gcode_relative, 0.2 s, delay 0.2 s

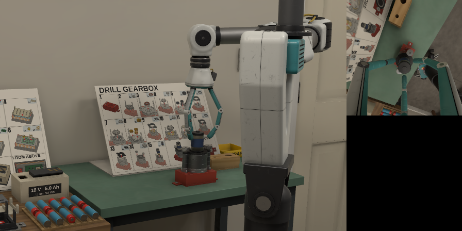R 278 -412 149, -1 0 -100, -71 70 0, 59, tips 0 -36 199, 31 18 199, -31 18 199. Base. Camera -153 1188 500, 30 -94 -18, -95 -31 4

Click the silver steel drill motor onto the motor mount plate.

G91 G1 X-17.3 Y15.0 Z25.8 A0.0 B0.0 C0.0 S59.6
